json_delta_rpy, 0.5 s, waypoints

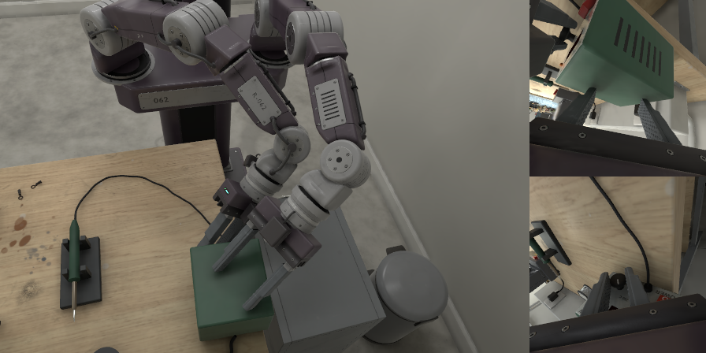R 549 -67 33, 33 -63 -70, 5 76 -65, 25. L 655 -43 117, 33 -70 -63, 90 43 0, 70. Camera 871 -115 750, -53 22 -82, 25 96 10

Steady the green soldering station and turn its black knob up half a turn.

{"right": {"position": {"x": 0.6, "y": -2.7, "z": 1.2}, "rotation": {"roll": 21.3, "pitch": -1.4, "yaw": -0.7}, "grip": 0.00}, "left": {"position": {"x": 0.2, "y": -0.6, "z": -6.9}, "rotation": {"roll": 0.8, "pitch": 0.2, "yaw": -0.1}}}
